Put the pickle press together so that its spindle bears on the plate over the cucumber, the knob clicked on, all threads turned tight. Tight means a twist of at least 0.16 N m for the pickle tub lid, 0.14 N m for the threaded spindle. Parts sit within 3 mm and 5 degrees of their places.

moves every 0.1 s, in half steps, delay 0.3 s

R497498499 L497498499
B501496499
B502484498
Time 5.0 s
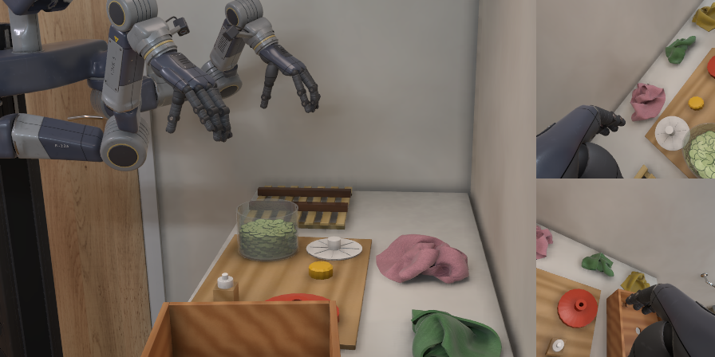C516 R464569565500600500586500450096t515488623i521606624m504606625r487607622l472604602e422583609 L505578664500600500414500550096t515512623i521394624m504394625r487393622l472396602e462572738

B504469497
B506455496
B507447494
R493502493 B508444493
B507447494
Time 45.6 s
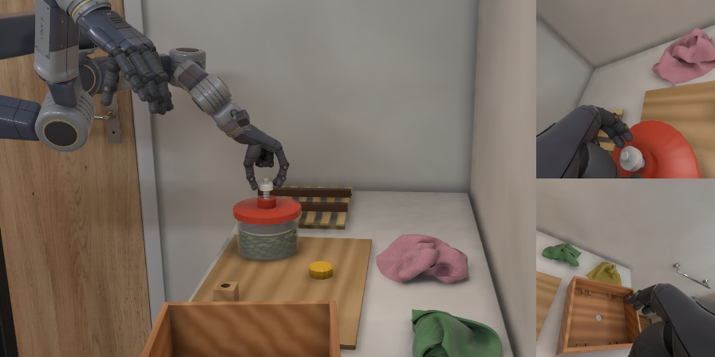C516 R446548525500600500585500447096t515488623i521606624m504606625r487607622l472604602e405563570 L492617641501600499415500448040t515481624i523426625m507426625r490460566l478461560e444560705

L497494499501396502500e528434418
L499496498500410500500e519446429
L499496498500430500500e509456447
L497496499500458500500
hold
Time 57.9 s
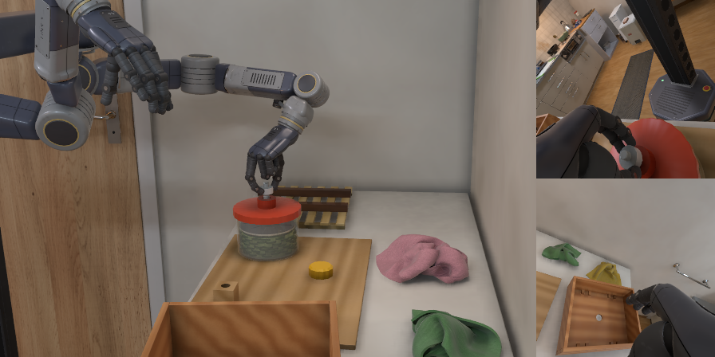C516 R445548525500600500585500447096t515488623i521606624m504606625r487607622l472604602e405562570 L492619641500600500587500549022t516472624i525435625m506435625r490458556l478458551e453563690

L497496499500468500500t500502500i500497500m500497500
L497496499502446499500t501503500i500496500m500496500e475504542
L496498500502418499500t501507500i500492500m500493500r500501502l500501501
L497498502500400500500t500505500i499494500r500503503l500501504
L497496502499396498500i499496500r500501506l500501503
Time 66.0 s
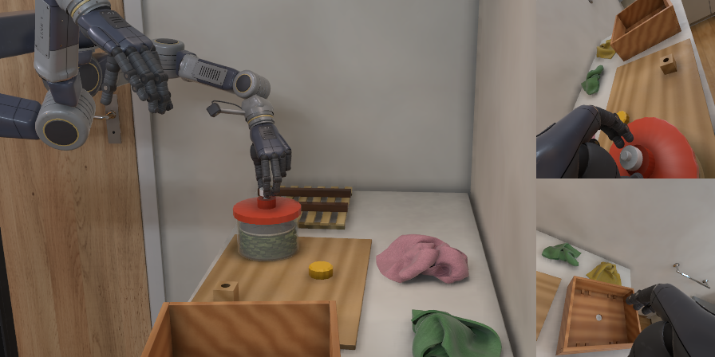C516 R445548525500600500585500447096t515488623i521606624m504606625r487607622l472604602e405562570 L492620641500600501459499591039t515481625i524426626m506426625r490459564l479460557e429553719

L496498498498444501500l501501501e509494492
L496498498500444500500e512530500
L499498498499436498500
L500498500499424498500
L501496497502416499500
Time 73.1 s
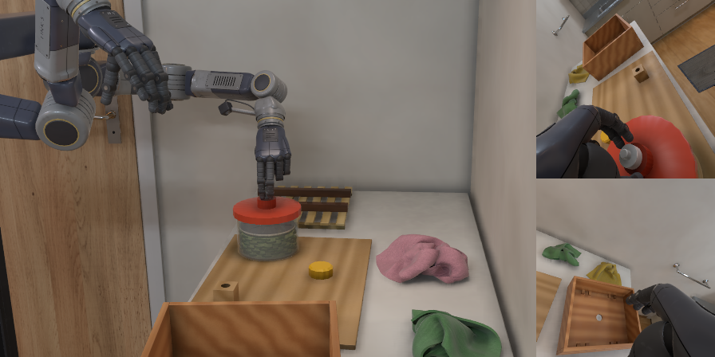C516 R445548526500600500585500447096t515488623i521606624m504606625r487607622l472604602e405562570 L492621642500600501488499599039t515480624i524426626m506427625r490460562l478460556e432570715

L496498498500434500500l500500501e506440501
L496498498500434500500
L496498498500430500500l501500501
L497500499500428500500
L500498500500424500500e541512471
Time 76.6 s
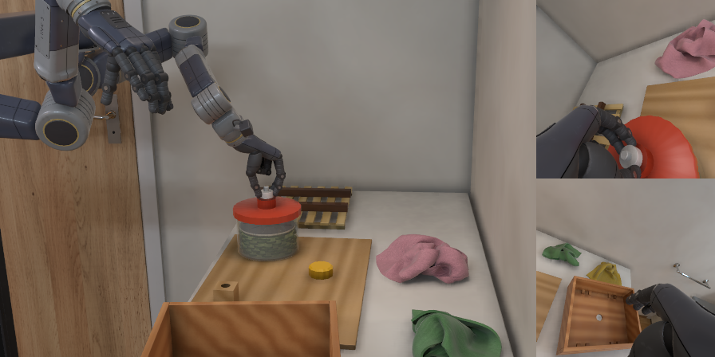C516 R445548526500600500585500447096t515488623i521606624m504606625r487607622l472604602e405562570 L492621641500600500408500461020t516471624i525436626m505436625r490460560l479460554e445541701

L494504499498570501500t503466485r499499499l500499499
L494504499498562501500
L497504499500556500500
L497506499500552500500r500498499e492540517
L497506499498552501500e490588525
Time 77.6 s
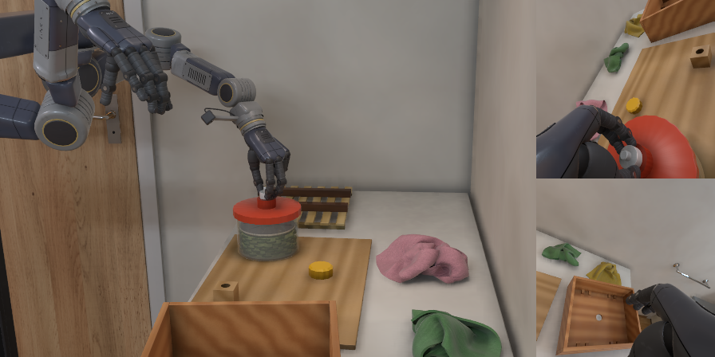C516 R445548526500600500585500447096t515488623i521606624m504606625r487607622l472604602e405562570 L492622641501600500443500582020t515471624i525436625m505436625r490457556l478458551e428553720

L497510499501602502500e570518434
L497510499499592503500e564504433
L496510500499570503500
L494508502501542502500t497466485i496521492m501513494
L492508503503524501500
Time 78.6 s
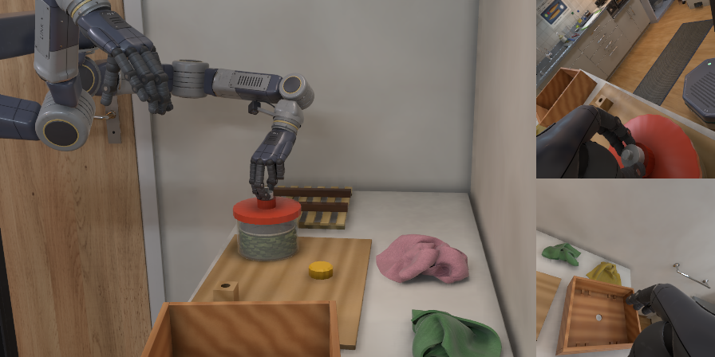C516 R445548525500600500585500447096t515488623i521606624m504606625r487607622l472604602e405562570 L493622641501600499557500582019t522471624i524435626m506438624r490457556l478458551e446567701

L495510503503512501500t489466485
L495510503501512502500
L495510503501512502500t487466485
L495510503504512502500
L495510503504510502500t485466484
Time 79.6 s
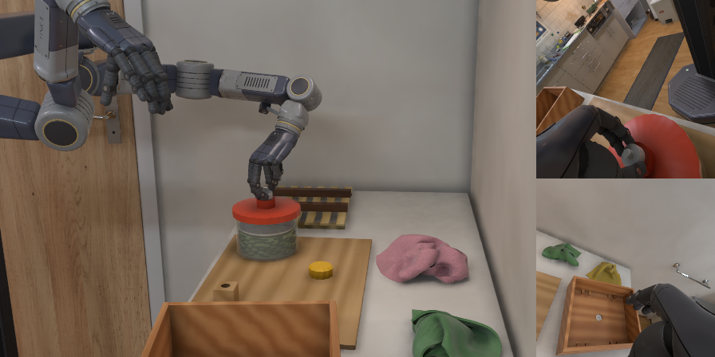C516 R445548525500600500585500447096t515488623i521606624m504606625r487607622l472604602e405562570 L492622641501600499570500571019t522471624i523435626m506438625r490457556l478458551e449567697

hold
L496508500503512501500
L497516499504522500500t494467486i497518493m500515493
L497518499504534500500
L496518500503544501500t505467486i497519493m500515493
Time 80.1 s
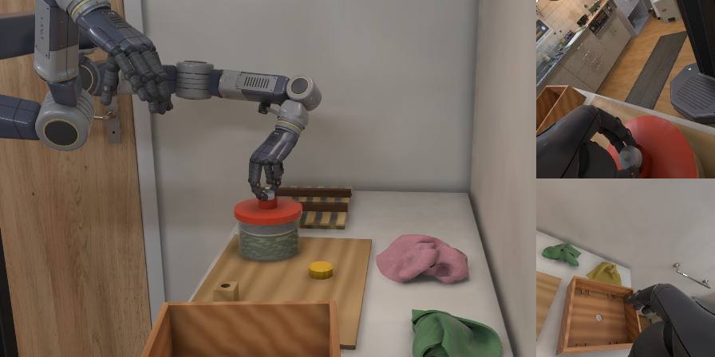C516 R445548525500600500585500447096t515488623i521606624m504606625r487607622l472604602e405562570 L493622641500600499570501572020t513471624i524437626m506436625r490457556l478458551e449567697

L497516502503548501500t504465485m500515493e523494454
L497516502503548501500e520492457
L496516505502534499500e516500469
L495516508502518499500e508506483
L495516508502512499500e502502492
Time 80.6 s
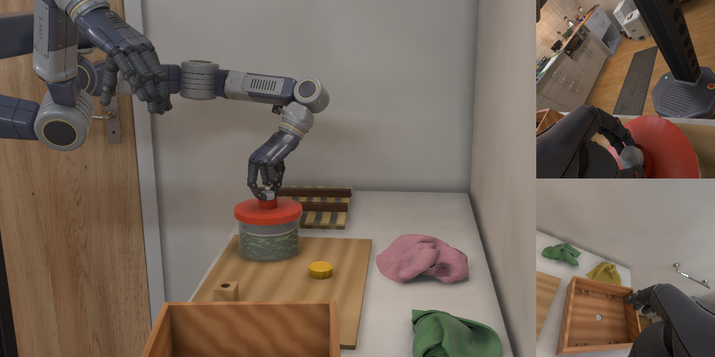C516 R445548525500600500585500447096t515488623i521606624m504606625r487607622l472604602e405562570 L493622640500600499588500548020t521472624i523436625m506438624r490457556l478458551e454565688

L498516508502510499500
L498516508502510499500
L496516509502510499500
hold
hold
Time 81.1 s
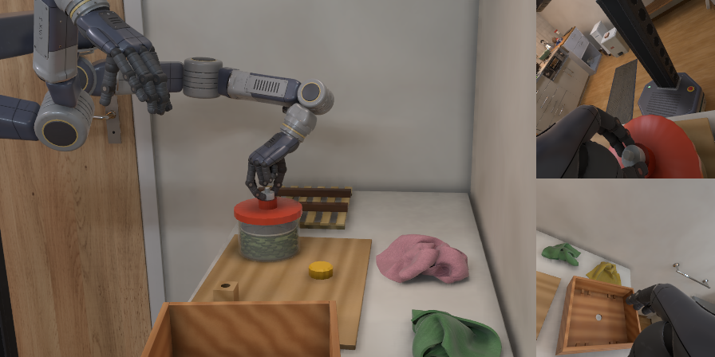C516 R445548525500600500585500447096t515488623i521606624m504606625r487607622l472604602e405562570 L492622639500600500595500532019t526472624i522436625m506440624r490457556l478458551e456564684

L498516508502486499500t496473491i499515495m500509496
L498514508502470499500t498491498i500505499m500503499
L498510508502466499500t500501500i500499500m500499500
L498504508500468500500t502502500i499497500m500498500
L497500507500474500500t502502500i499496500m500497500
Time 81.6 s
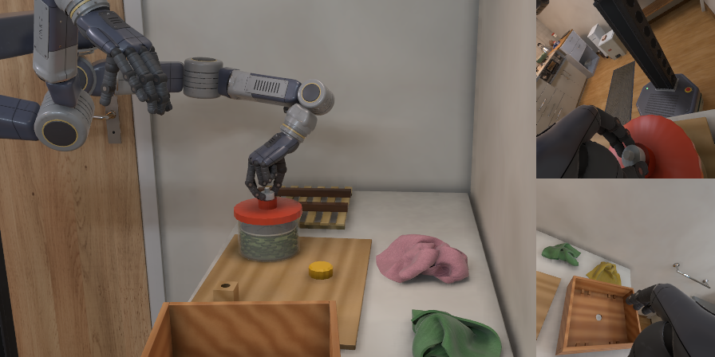C516 R445548525500600500585500447096t515488623i521606624m504606625r487607622l472604602e405562570 L492622639500600500595500532019t526472624i523436625m506440624r490457556l478458551e456564684

L497492507502478499500t501503500i499496500m500496500
L496478505502482499500t495510500i500489500m501486501r500502503l500501501e494488516
L497468499500484500500t493518500i501482500m501475500r500501503l501502505e496484509
L508470486499476498500t492520500i501479500m501472499r500502506l500501504e503490501
L521482465499466498500t494514500i501486500m500485500r500501503l500501503e505494492
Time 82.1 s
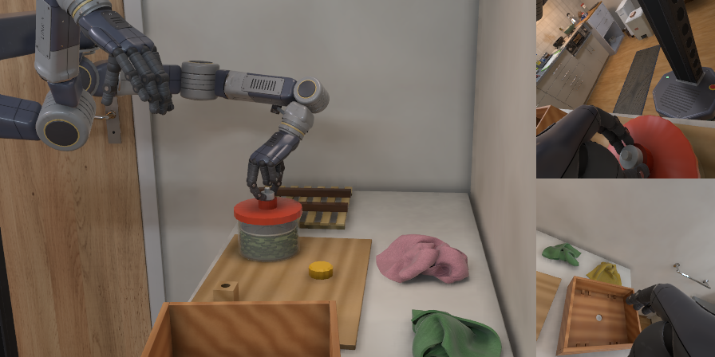C516 R446548525500600500585500447096t515488623i521606624m504606625r487607622l472604602e405562570 L493622640500600501583500556027t526476624i522432625m505435624r490457556l478458551e452566691

L537498446500458500500t496507500r500500502l500500502
L547512432500452500500m500502501r500500502
L551524424500450500500l501500502
L552534422500450500500t499500500m500501500r500500502e519516448
L551544424499450498500r500500502l500500502e515518450
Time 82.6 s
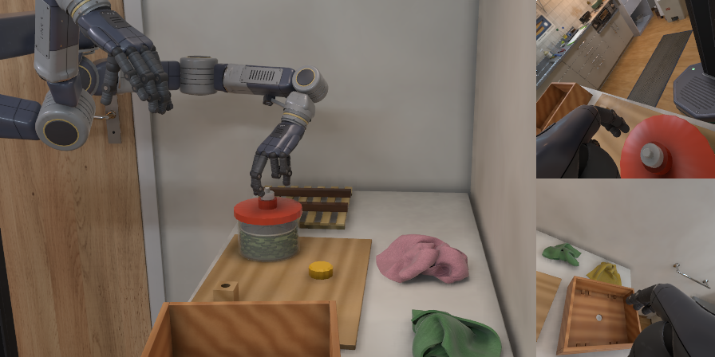C516 R445548526500600500585500447096t515488623i521606624m504606625r487607622l472604602e405562570 L497617634500600501565500576075t517498624i523409626m506407625r490459561l478460556e453563691

L547554429501450497500r500500502l500500502
L543564437501448497500
L536568449499450498500r500501501
L524566463499454498500r500501501
L514560474501462497500e495528489
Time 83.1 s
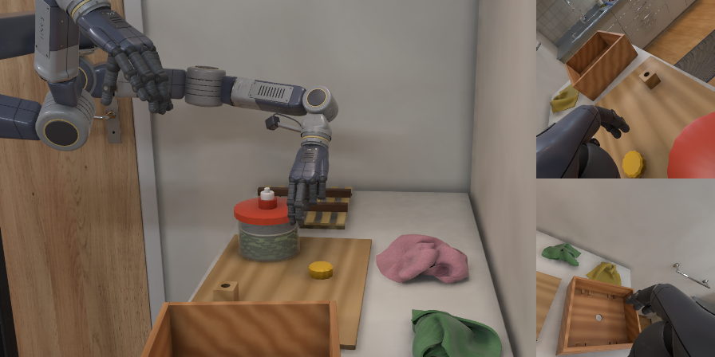C516 R446548525500600500585500447096t515488623i521606624m504606625r487607622l472604602e405562570 L512627614499600501524500597075t515499624i523408626m506408625r490459565l478461559e457569678

L508546486501472497500e495516496
L501532494499482498500
L499516498
hold
hold
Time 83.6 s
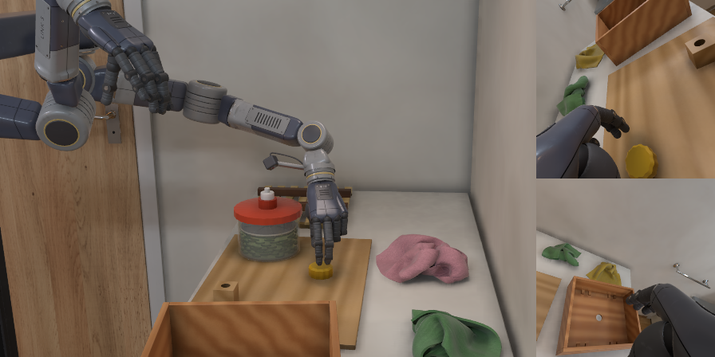C516 R446548525500600500585500447096t515488623i521606624m504606625r487607622l472604602e405562570 L519644604499600501486499599075t515499624i523408626m506408625r490460566l478461560e457576673

hold
L497508502t500492500i500507500m500508500
L497516502t500488500i500511500m500512500
L497520502t500488500i500510500m500512500
L497520499t500489500i501511500m500512500
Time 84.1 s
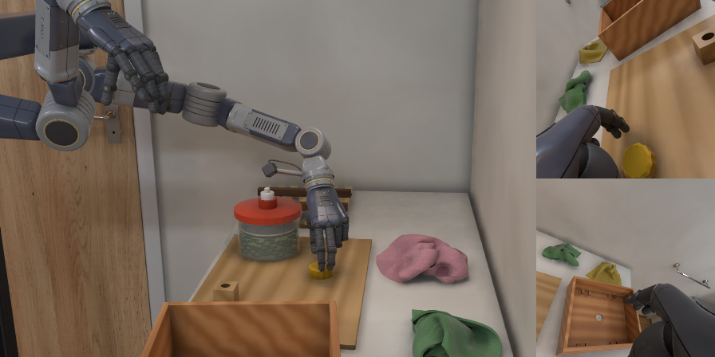C516 R446548525500600500585500447096t515488623i521606624m504606625r487607622l472604602e405562570 L519646604499600500482500598074t515498624i523409626m506409625r490460566l478461560e456577674

L497514499t500490500i501512500m500512500
L497506499t500491500i500512500m500502500
L496502500t500500499i500501500m500501500
Lt501488498i499504498m500505498r500500499l501500499
Lt503476495i498510497m500512496r500500497l501500497
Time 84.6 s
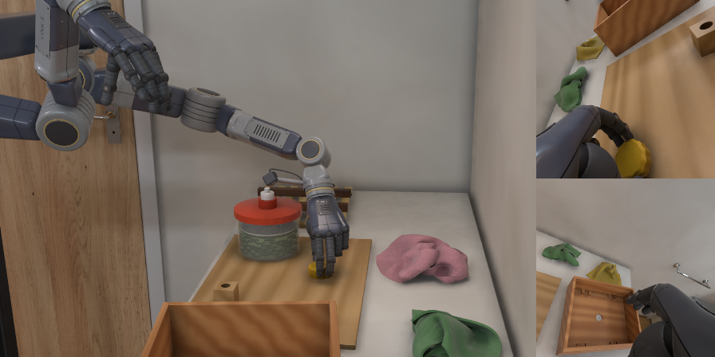C516 R446548525500600500585500447096t515488623i521606624m504606625r487607622l472604602e405562570 L519651604499600500482500598044t515485625i524426626m506426626r490460566l478461560e456580672

Lt503468492i498515496m500515495
Lr500500497l501500497
Lt503468491i498516496m499516495r500500497
Lm499517495r500500497l500500498
Lr500500497l500500498
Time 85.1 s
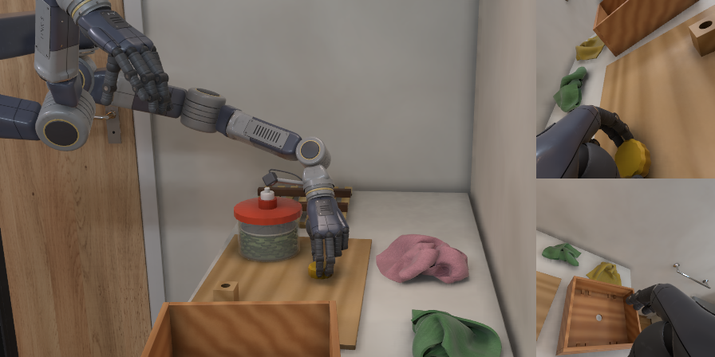C516 R446548525500600500585500447096t515488623i521606624m504606625r487607622l472604602e405562570 L519651604499600500482500598041t515483624i524427625m506426625r490460563l479460557e456581672

L497498499
L497486499r500499497l500499498
L497468502
L493442507
L486422511500498500500t502469491r499499499l500499498e502456537
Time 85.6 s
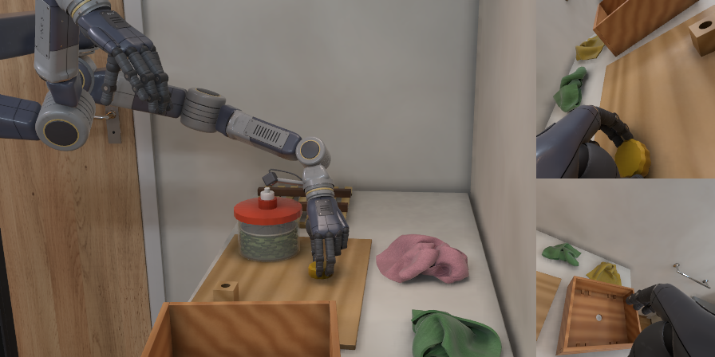C516 R446548525500600500585500447096t515488623i521606624m504606625r487607622l472604602e405562570 L519651604499600500482500598041t515482624i524427625m506426625r490460559l479460554e456581672

L477412524e497448552
L469410537e488448562
L460416549r500499499
L456422557500500500500
L448434564
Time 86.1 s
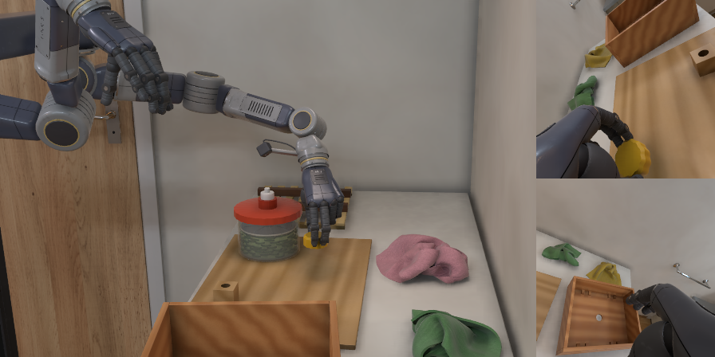C516 R445548525500600500585500447096t515488623i521606624m504606625r487607622l472604602e405562570 L516634608500600500481500598041t516482624i524427625m506426625r490459557l478459551e456572681

L444444569e457470570
L443454570501498502500e451474569
L443464570e449484561
L450480563e447492555
L460488552e458496539
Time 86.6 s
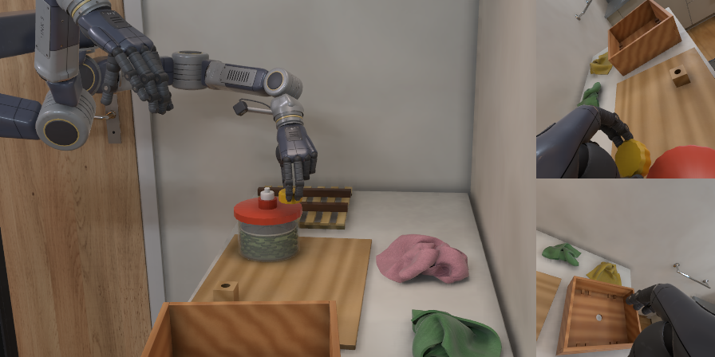C516 R446548526500600500585500447096t515488623i521606624m504606625r487607622l472604602e405562570 L504615625500600500481500598041t516482624i524427625m506426625r490458556l478459551e446561702

L467502538e468506528
L479502523e479502518
L489506512500500500500
hold
hold
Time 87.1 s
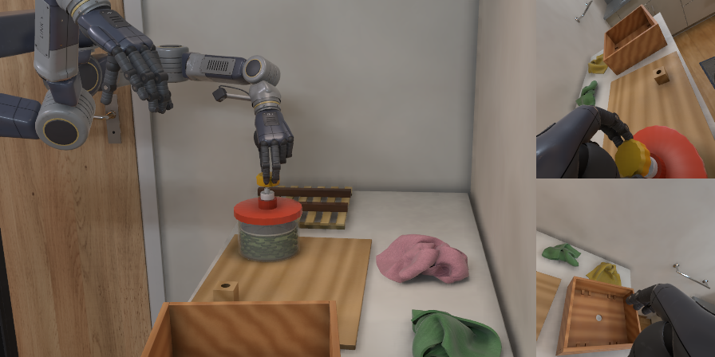C516 R445548526500600500585500447096t515488623i521606624m504606625r487607622l472604602e405562570 L492612640500600500480500598041t516482624i524427625m506426625r490458556l478459551e433559716

hold
L498500497t502463488i498519495m500519493r500499500
L500502496t503454481i498524493m500524490
L501506497t504452480i497525493m500525490
L499510498t505451479i497527492m499527489
L497514499
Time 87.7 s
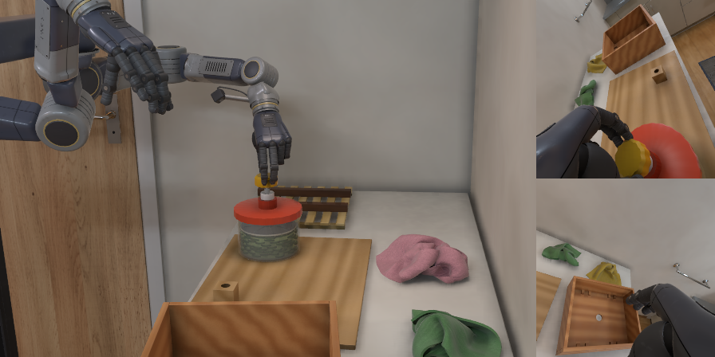C516 R445548525500600500585500447096t515488623i521606624m504606625r487607622l472604602e405562570 L492613641500600500480500598041t515482624i524427625m506426625r490458556l478459551e432559717

L496514500
L497514499t507450478
L497514499
L497516499
L498522501
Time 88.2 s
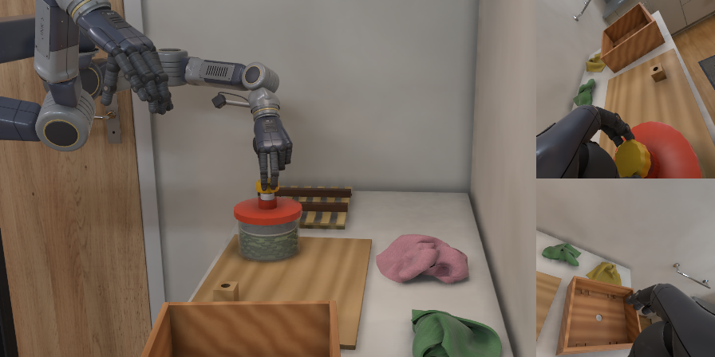C516 R445548525500600500585500447096t515488623i521606624m504606625r487607622l472604602e405563570 L492616640500600500480500598040t513482624i526428625m506426625r490457556l478459551e432561717

L498524501
L498528501
L498530501
L498532501
hold
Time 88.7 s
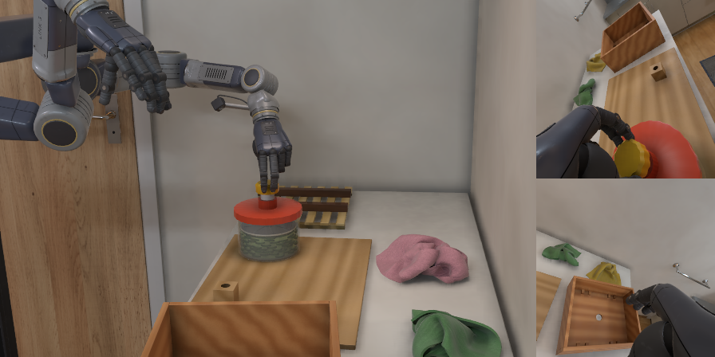C516 R445548525500600500585500447096t515488623i521606624m504606625r487607622l472604602e405563570 L492617640500600500480500598040t513482624i526428625m506426625r490457556l478459551e432563717

hold
L499522503t507452481i496524492m499524491
L499516503t506457485i496521494m499521493e500500500
L499510503t505461488i496519495m499520494e502496499
L498504501t504464490i496517496m500518495
L498500501t504466491i497517496m500517495
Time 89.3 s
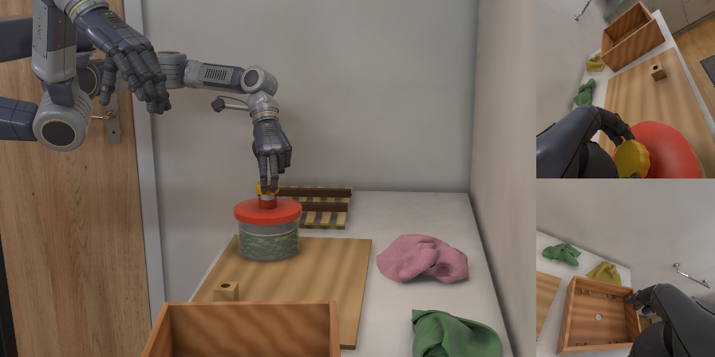C516 R445548525500600500585500447096t515488623i521606624m504606625r487607622l472604602e405563570 L492617640500600500480500598040t513483624i526429625m506427624r490457556l478459551e432563716

L499498503t504467491i498516496
Lt504468492i498515496m499516495
L498498501t503469492
hold
Lt503470493i498514497m500515496
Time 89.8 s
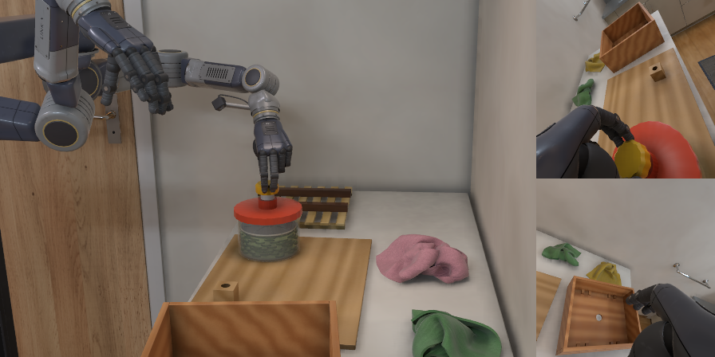C516 R446548525500600500585500447096t515488623i521606624m504606625r487607622l472604602e405563570 L492617640499600500480500598041t514484624i525428625m507427625r490457556l478459551e432562717

Lt502477496i498511498m500512497
L498500501500496500500t501492499i499504499m500504499
L498502501500494500500t500501500i500499500m499500500
L498502501502494499500t500502500i500498500m499498500
L497498502t500503500i500497500m500497500
L495484503500498500500t500504500i500496500m500496500
L489466502500498500500t501509500i499487500m500488500r500501502l500500503
